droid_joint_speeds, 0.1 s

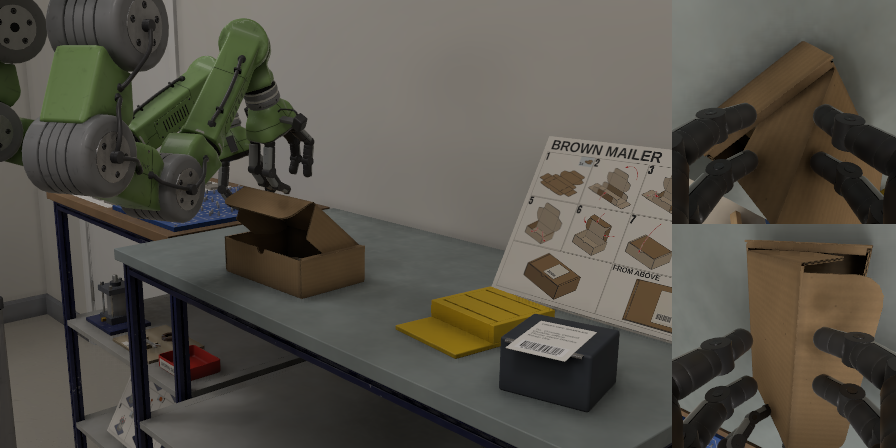R joints -25 -24 79 80 118 144 -40, 481 -32 204, 40 9 -91, -91 -8 -41, 39, tips 19 -28 146, 18 27 146, -18 28 147, -18 -27 147. L joints 2 -16 73 63 74 -141 -155, 519 135 129, 17 -31 -93, 79 -52 32, 36, tips 19 26 146, 18 -26 146, -18 -26 147, -18 27 147. Torso joints 760. Base. Camera -387 -1193 462, 63 74 -23, 76 -64 -1

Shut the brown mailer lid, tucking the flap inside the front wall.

[-0.21, -0.02, 0.09, -0.08, -0.30, 0.07, 0.13, 0.69, 0.000, 0.000, 0.000, 0.000, 0.000, 0.000, 0.000, 0.000, 0.000, 0.000, 0.000, 0.000, -0.01, 0.00, 0.00, 0.00, 0.00, 0.00, 0.01, 0.71, 0.000, 0.000, 0.000, 0.000, 0.000, 0.000, 0.000, 0.000, 0.000, 0.000, 0.000, 0.000, 0.000, 0.000, 0.000, 0.00]
